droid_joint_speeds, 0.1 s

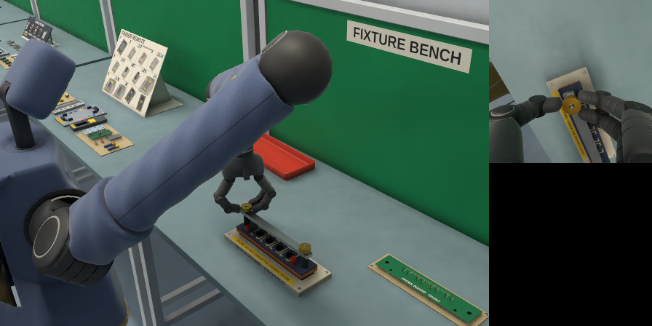R joints 136 28 -120 132 -59 26 -151, 543 -82 91, 0 -1 -100, 95 -30 0, 25, tips 0 -25 158, 15 21 160, -15 24 160. Torso joints 465. Base. Camera -38 -1177 927, 41 77 -49, 87 -50 -5

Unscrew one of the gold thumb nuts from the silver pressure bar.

[-0.01, 0.01, 0.02, -0.02, -0.03, 0.04, 1.61, 0.83, 0.000, 0.000, 0.000, 0.000, 0.020, 0.001, 0.000, 0.000, 0.000, -0.001, 0.000, 0.000, 0.00]
